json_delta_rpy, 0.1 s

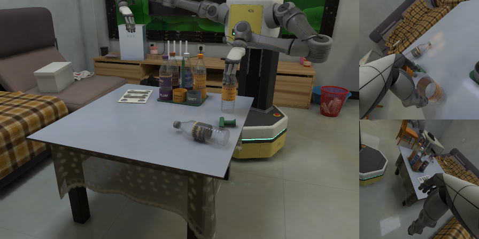R 434 -688 807, -2 0 -100, 39 92 -1, 99, tips 9 -7 133, 25 109 135, 6 109 135, -12 109 131. L 591 209 657, 0 0 -100, -96 -27 0, 71, tips 12 -12 134, 25 -107 136, 6 -92 135, -11 -93 131. Base. Camera 1716 892 1022, -68 -61 -40, -66 75 0

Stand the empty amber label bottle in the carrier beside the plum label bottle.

{"left": {"position": {"x": 0.0, "y": 0.1, "z": -0.6}, "grip": 0.64, "middle": {"middle_x": 0.0, "middle_y": 1.5, "middle_z": 0.0}, "ring": {"ring_x": 0.0, "ring_y": 1.5, "ring_z": 0.0}}}
